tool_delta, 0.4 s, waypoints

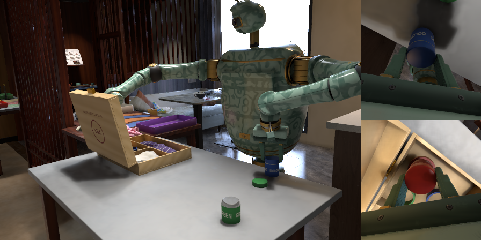R -339 375 1339, -14 99 -1, 3 2 100, 50. L 311 370 1028, 12 97 21, -87 0 49, 50. Base. Camera 437, -1 21 98, 100 5 0

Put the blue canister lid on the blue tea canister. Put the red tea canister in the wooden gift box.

R500500500500500500515 L501500504500500500490 B500500500
